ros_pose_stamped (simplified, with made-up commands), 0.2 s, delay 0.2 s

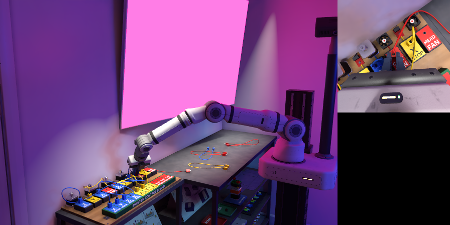R 440 -686 55, -26 -47 -84, -87 50 -1, 11. Base. Camera 1651 300 654, -83 -53 -18, -54 84 0
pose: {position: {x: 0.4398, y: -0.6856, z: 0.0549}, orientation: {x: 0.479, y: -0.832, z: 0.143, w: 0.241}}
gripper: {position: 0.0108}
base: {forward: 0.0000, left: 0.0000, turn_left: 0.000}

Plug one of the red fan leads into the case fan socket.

pose: {position: {x: 0.4397, y: -0.6857, z: 0.0429}, orientation: {x: 0.481, y: -0.833, z: 0.138, w: 0.236}}
gripper: {position: 0.0000}
base: {forward: 0.0001, left: 0.0000, turn_left: 0.000}
